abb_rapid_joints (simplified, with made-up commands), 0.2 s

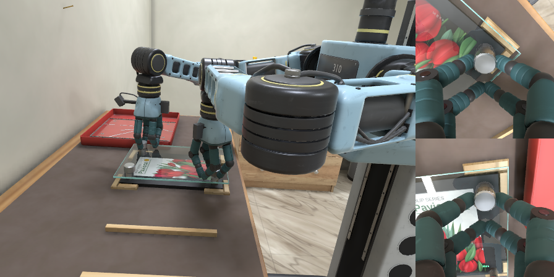R joints 74 19 -67 75 70 -102 146, 545 -91 815, 1 -1 -100, -10 -99 0, 18, tips 19 -17 131, 19 17 131, -19 7 128, -19 -5 127. L joints 88 33 -89 116 -92 90 -148, 380 61 813, 0 0 -100, -62 78 0, 17, tips 18 17 130, 19 -16 130, -19 -6 127, -19 6 128. Torso joints 554. Base. Camera 410 653 1118, -3 -94 -35, -100 1 7
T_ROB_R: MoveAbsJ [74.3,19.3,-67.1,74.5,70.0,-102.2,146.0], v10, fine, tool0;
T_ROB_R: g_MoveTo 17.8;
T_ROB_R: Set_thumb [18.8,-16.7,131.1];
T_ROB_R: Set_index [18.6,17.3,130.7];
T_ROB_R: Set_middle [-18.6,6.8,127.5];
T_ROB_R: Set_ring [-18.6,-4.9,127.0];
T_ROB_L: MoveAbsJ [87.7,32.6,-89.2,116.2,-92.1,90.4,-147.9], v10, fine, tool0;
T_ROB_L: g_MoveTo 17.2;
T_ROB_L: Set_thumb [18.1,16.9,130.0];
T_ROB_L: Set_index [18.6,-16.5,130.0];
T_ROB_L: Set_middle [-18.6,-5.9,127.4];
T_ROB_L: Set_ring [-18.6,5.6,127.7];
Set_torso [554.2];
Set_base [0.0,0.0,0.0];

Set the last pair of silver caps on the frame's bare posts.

T_ROB_R: MoveAbsJ [73.6,18.1,-66.0,73.6,68.7,-102.8,157.7], v30, fine, tool0;
T_ROB_R: g_MoveTo 3.1;
T_ROB_R: Set_thumb [19.0,-4.1,126.7];
T_ROB_R: Set_index [18.6,-2.7,122.0];
T_ROB_R: Set_middle [-18.6,-1.7,123.6];
T_ROB_R: Set_ring [-18.6,3.3,123.1];
T_ROB_L: MoveAbsJ [87.6,31.8,-89.4,115.2,-92.3,90.2,-160.1], v20, fine, tool0;
T_ROB_L: g_MoveTo 2.7;
T_ROB_L: Set_thumb [18.1,5.1,125.9];
T_ROB_L: Set_index [18.6,2.9,121.7];
T_ROB_L: Set_middle [-18.6,2.9,122.9];
T_ROB_L: Set_ring [-18.6,-3.0,123.1];
Set_base [0.0,-0.1,0.0];
